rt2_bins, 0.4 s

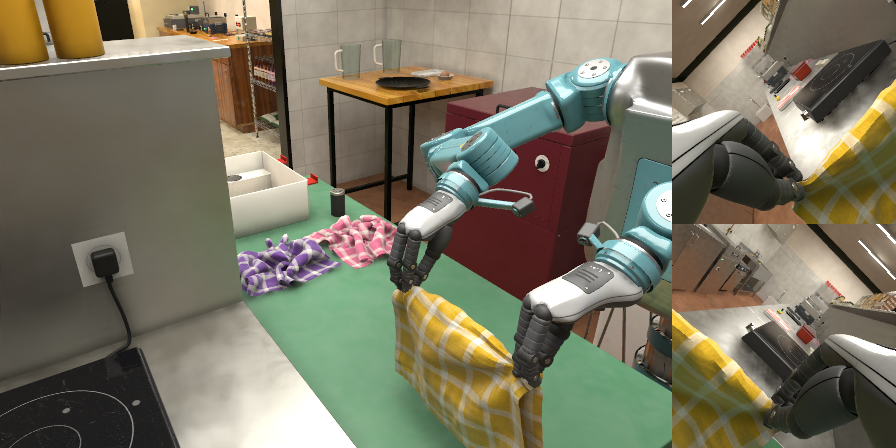R 603 -130 201, 34 3 -94, 94 7 34, 0, tips 14 36 125, 18 51 125, 5 49 127. L 605 83 202, 34 -3 -94, -94 8 -34, 0, tips 16 -38 126, 22 -51 126, 4 -48 124. Base. Camera 1006 357 601, -46 -78 -44, -85 52 -3

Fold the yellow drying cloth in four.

0 125 128 126 128 128 128 255 128 128 128 128 128 128 128 128 128 125 128 126 128 128 128 255 128 128 128 128 128 128 128 128 128 128 128 128
